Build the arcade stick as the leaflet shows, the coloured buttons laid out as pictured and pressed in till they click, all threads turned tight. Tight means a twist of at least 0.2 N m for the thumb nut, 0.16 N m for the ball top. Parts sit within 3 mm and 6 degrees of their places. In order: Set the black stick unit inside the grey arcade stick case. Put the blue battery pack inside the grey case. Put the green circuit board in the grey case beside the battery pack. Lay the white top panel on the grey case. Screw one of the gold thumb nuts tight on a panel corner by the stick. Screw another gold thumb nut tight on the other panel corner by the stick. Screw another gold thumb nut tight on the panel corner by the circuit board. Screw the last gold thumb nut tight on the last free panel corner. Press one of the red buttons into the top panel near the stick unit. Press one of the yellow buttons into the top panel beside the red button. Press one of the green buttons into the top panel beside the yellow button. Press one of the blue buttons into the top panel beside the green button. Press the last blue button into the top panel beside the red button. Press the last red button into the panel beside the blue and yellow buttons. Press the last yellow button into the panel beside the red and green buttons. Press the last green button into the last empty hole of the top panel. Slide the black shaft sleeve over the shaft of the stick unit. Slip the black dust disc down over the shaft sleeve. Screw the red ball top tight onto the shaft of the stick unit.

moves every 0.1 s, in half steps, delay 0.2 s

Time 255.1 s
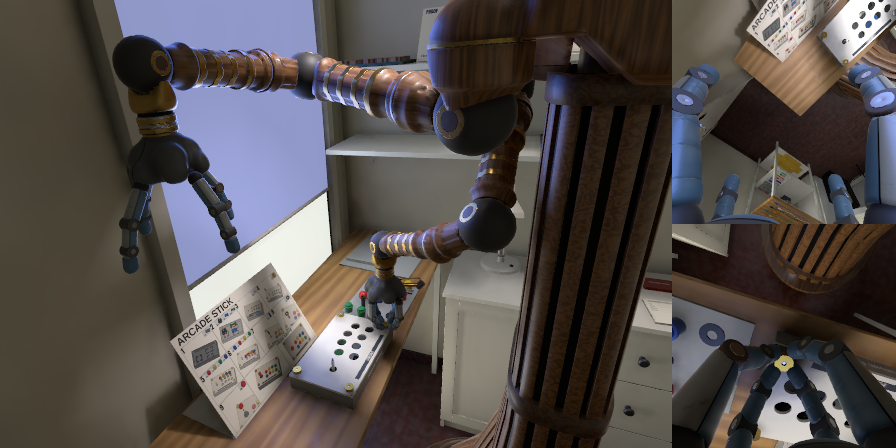C523 R527699510500600499417500444019t500481679i521497680m499520679r480500679e569580429 L428566407500600500547500588195t500610679i610500679m500390679r390500679e484507495

R499500503503598501500i476515486m503477486
R501500502501598502500i480506489e411430529
R501500502500598500500
R499500503500598500500i480502489m501477487r521501488e425444539
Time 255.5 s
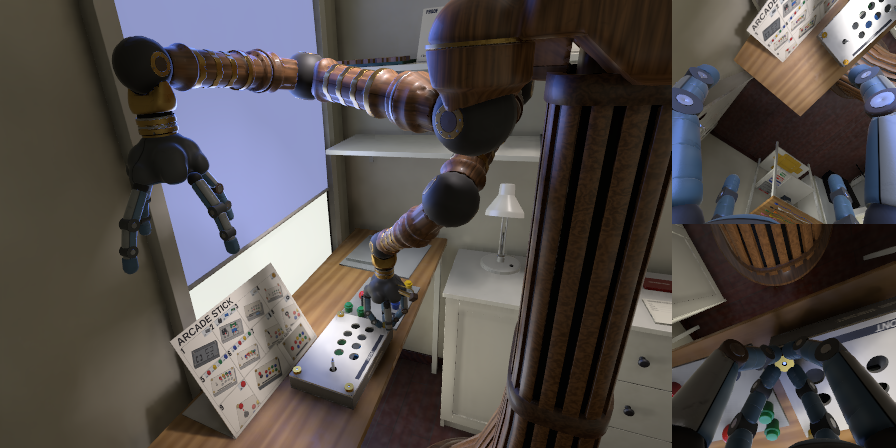C523 R527699510500600500401500511017t500482678i517494678m500519679r481500678e551565431 L428567407500600500547500588195t500610679i610500679m500390679r390500679e484507495

R499500503502598499500e462474523
R501498502502598499500e487492509
R501498502500598500500i480504488m499478487e495500506
R502500503500598500500m499477486e496502505
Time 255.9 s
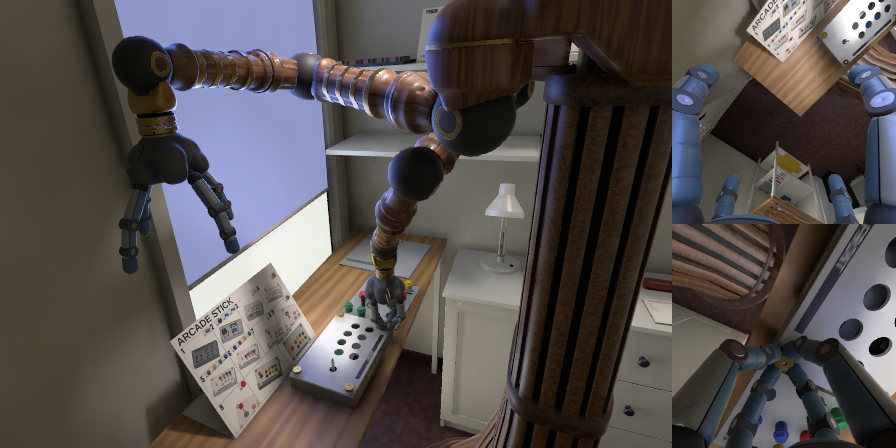C523 R526700510500600500433500575017t500482678i517493678m501519678r481500678e537554438 L427567408500600500547500588195t500610679i610500679m500390679r390500679e484507495

R502500503500598500500e498504504
R502500503500598500500m498477487e497502502
R502500503500592500500e497500502
R502500503501576502500e497498502
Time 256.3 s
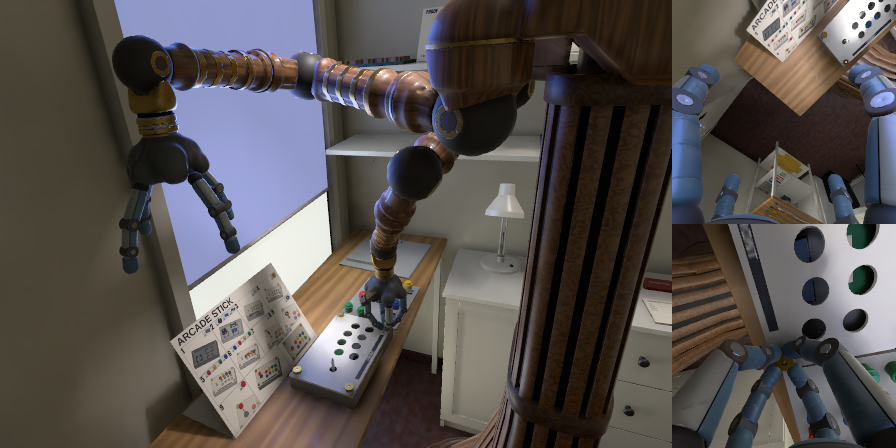C523 R526700509500600500501500600018t500482678i517493678m501519679r481501678e537554438 L428567407500600500547500588195t500610679i610500679m500390679r390500679e484507495

R502500503501556502500m495477487e497498502
R501500504500530500500i481506490m492477487r520498488e498502501
hold
R502500503500502500500i483508491m490477487r520495488
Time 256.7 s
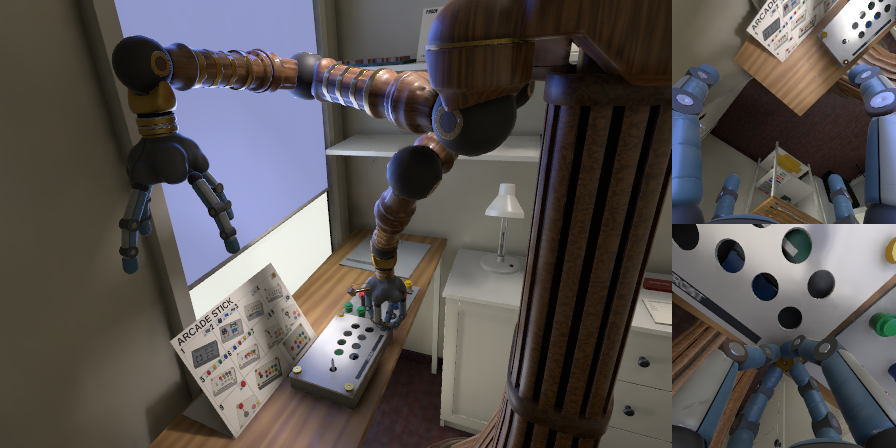C523 R526699509500600500554500584018t500481679i516490677m504519679r482503678e537554438 L428567407500600500547500588195t500610679i610500679m500390679r390500679e484507495

hold
R504500502500508500500i484509490m490477486r521495487
R504500502500528500500e497500502
R502500503501552502500i484510491m489477486r522494487e499504503
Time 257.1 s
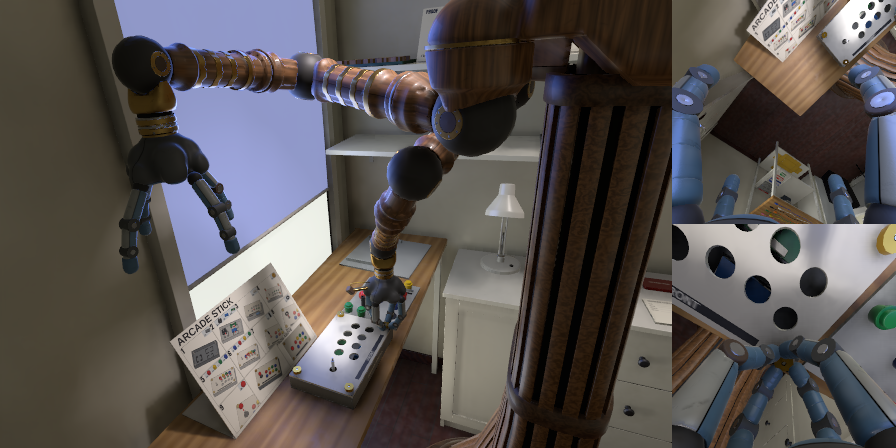C523 R526700510501600500557500582018t500481679i515490677m503519679r481503678e537554438 L428567407500600500547500588195t500610679i610500679m500390679r390500679e484507495

R502498503501576502500e499504503
R502498503500592500500i485512492m494477487e498504504
R502498503500596500500e496502505
R502498503501596502500i486514492r520493488e496500505
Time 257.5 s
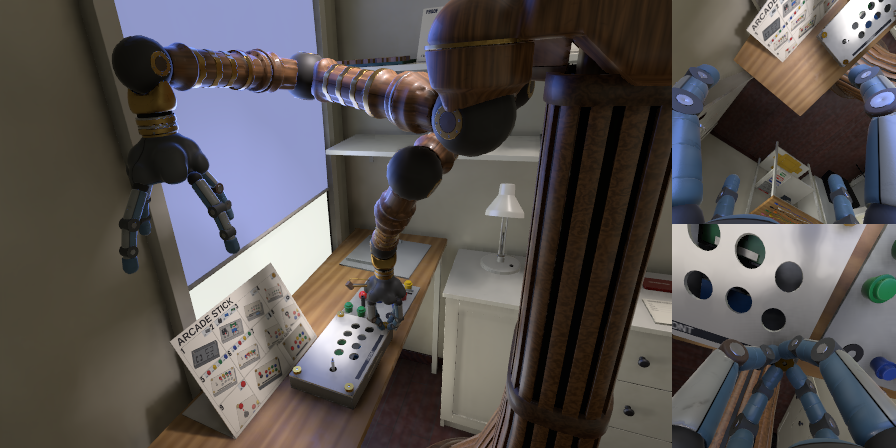C523 R526700509500600500583500556017t500482678i514488677m498519678r482503677e537554438 L428567407500600500547500588195t500610679i610500679m500390679r390500679e484507495

R503500505501586502500t500514492i487516493m491477486r520491488e495498503
R503500505500568500500i488518493e496504505
R503500505500542500500i488519493m487476485r520490488
Ri489521494m485475485r518488489
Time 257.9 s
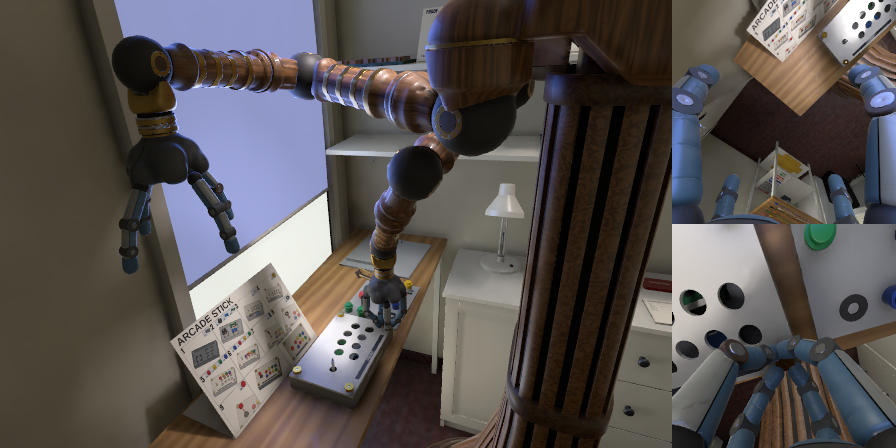C523 R526699509500600500600500492018t500482678i513486676m503520679r483504677e537554438 L428567407500600500547500588195t500610679i610500679m500390679r390500679e484507495

Ri487521493r518486489
Ri484520491m499477486r518486489
R508500504500504500500i483518490m504478487e502504499
R508500504500522500500i483518490m506478487e502504499
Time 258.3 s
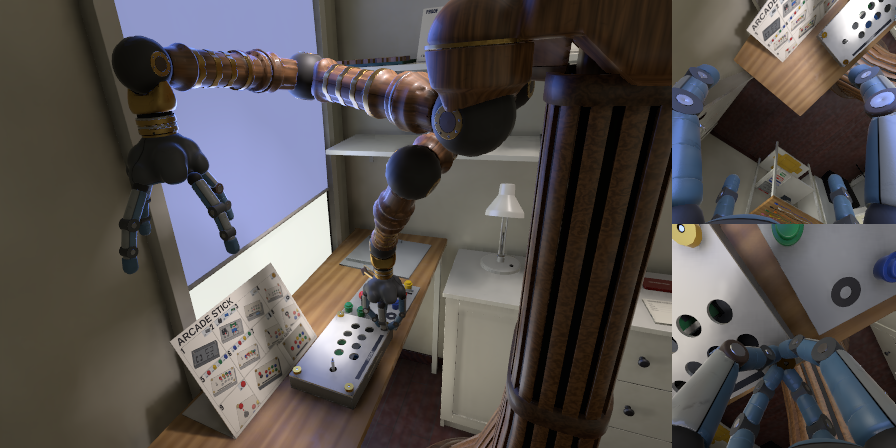C523 R526699509500600500597500474014t500483678i515489677m490517678r483503677e536554438 L428567407500600500547500588195t500610679i610500679m500390679r390500679e484507495

R508500504500544500500e498504504
R508500504500538500500t499513492i483520490m506479487e495502506
R509500503500518500500t499513492m507478487r513502492
R509500503
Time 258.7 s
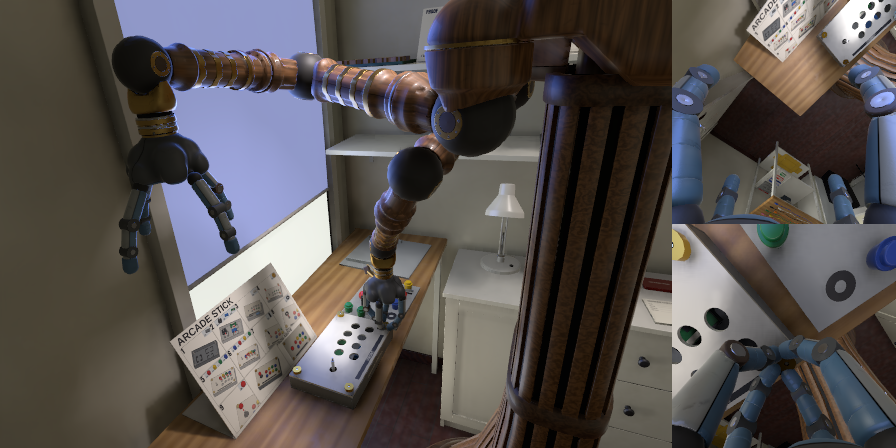C523 R525699509500600500591500460015t500484678i515489677m491518678r486493676e537555438 L428567407500600500547500588195t500610679i610500679m500390679r390500679e484507495

Rt499513492m507476486r513504492
R509500503502502499500
R511500502502516499500t499512493m508476486r513504493e497498502
R511500502500534500500t499512492m509475485r512505493e498502504
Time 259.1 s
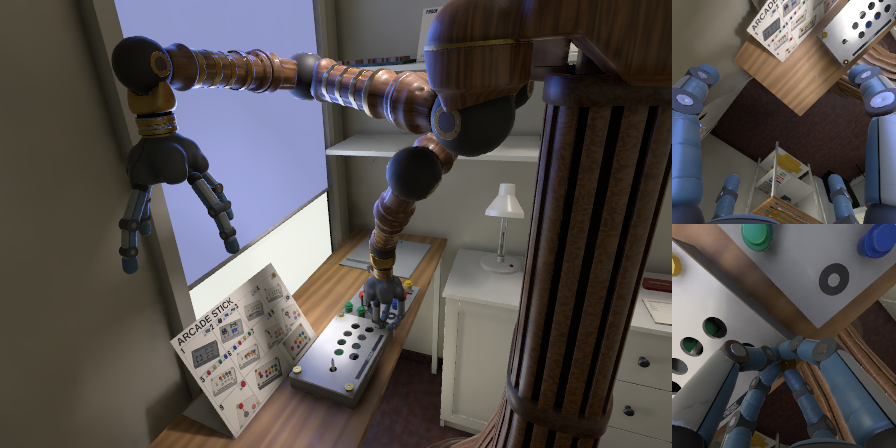C523 R525699510499600499588500453016t500484677i515490677m493520679r486494676e537554438 L427567407500600500547500588195t500610679i610500679m500390679r390500679e484507495

R511500502500530500500t499512492m509475485r512505493e498504504
Rt499512493e498504504
R511502502t499511493r513504492
Rt499511493m507473484r513505492
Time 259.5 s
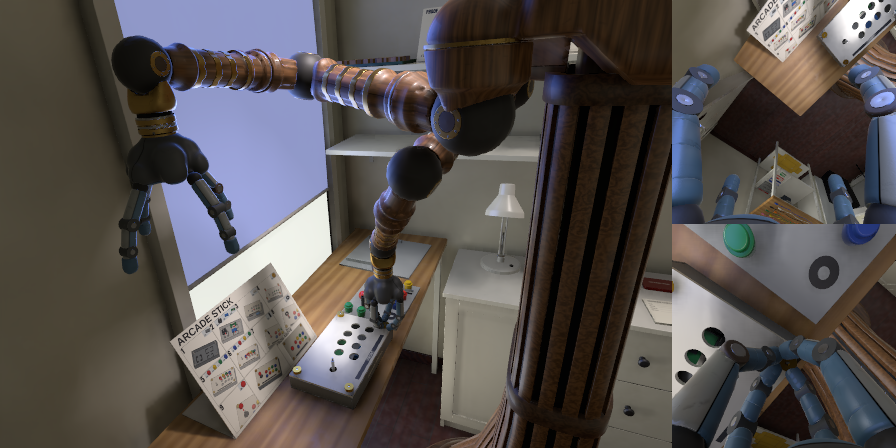C523 R525699510499600500579500439017t500485677i515490677m496521679r485497676e537554438 L427567407500600500547500588195t500610679i610500679m500390679r390500679e484507495

Rt499509495i486515493m504477487r512504494
Rt499504498i494504497m503490495r505502497
Rt500499500i501500500m501500500r500499500
Rt500499500m500501500r499500500
Rt500499499i502501500m500502500r499500499
Rt500499499i502502500m500502500r499501499
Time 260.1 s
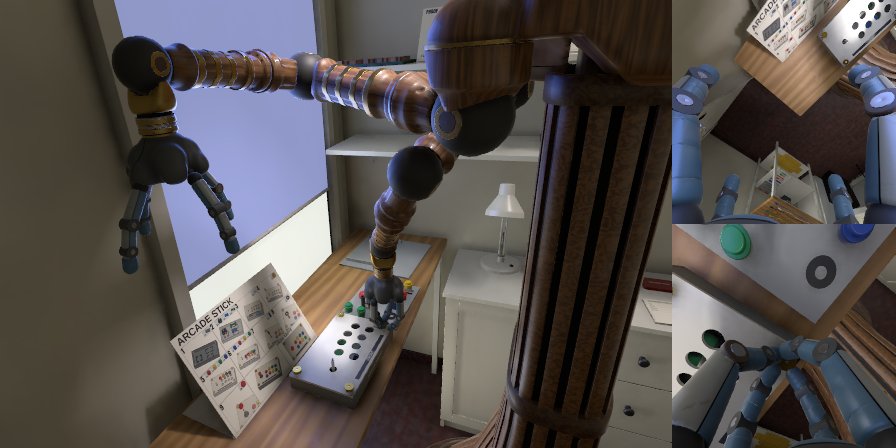C523 R525699510499600500579501438018t500484677i515490677m495522680r484496677e537554438 L428567407500600500547500588195t500610679i610500679m500390679r390500679e484507495

Rt500496499i505502500m501505500r497502499
Rt500491501i510506501m503508500r491503501
Rt500490502i509507502m504506500r490505502
Rt500494502i507506502m503502500
